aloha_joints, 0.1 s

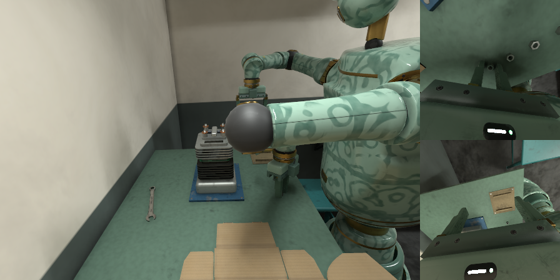R joints 123 68 -106 126 -115 109 -77, 398 -296 181, 0 0 -100, -99 -16 0, 104. L joints 99 15 -115 129 -131 85 57, 292 46 15, 0 0 -100, -57 -82 0, 25. Torso joints 281. Base. Camera 380 678 458, 20 -90 -38, -98 -19 -6
[1.729, 0.270, -2.002, 2.253, -2.290, 1.482, 1.002, 0.23, 2.141, 1.189, -1.851, 2.195, -2.003, 1.898, -1.351, 0.94, 0.281, 0.000, 0.000, 0.000]

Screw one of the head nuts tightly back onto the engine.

[1.727, 0.268, -2.002, 2.253, -2.291, 1.483, 1.004, 0.00, 2.141, 1.189, -1.851, 2.195, -2.003, 1.898, -1.352, 0.94, 0.281, 0.000, 0.000, 0.000]
